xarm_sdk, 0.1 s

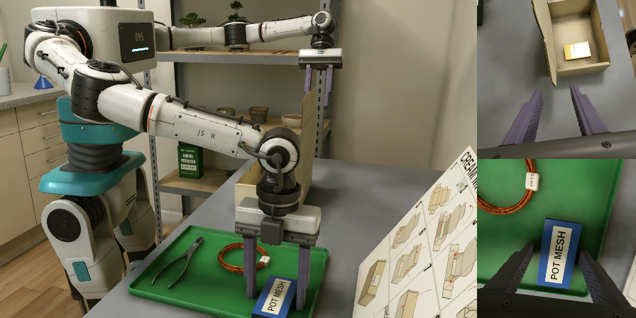R 570 -453 16, 0 0 -100, 99 -14 0, 75. L 617 181 228, -3 -48 -88, -99 12 -3, 45. Base. Camera 626 -1027 454, -19 93 -32, 98 20 -1
right.set_servo_cartesian([570.1, -453.4, 15.9, -180.0, 0.0, 81.9])
right.set_gripper_position(498)
left.set_servo_cartesian([616.6, 181.2, 228.0, -178.0, -28.5, -97.6])
left.set_gripper_position(302)
base.move(0.0, 0.0, 0.0)

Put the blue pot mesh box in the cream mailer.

right.set_servo_cartesian([569.9, -453.6, 15.9, -179.9, 0.0, 82.0])
right.set_gripper_position(472)
